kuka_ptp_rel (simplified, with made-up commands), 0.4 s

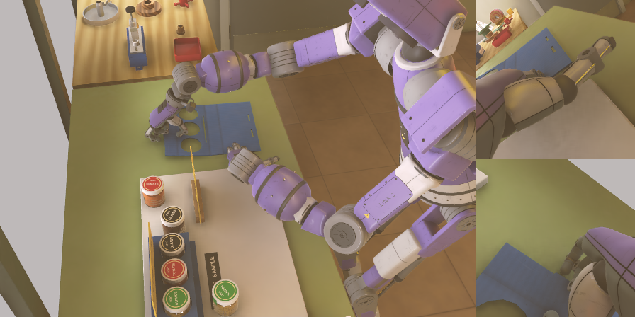R joints 68 31 -35 63 39 -67 14, 618 -288 5, -19 1 -98, 98 -2 -19, 30, tips 15 16 107, 16 78 107, 6 44 75, -10 40 66. L joints 54 6 -50 82 58 -66 -48, 420 -126 -21, 2 -12 -99, 2 99 -12, 72, tips 109 -60 58, 27 -140 101, 4 -154 101, -15 -141 103. Torso joints 457. Base. Camera 584 834 1069, -11 -69 -72, -99 15 1

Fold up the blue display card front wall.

R: PTP_REL {A1 -2.79, A2 2.22, A3 0.58, A4 5.64, A5 0.22, A6 -2.17, A7 2.09}
R: GRIP(30.5)
L: GRIP(57.6)
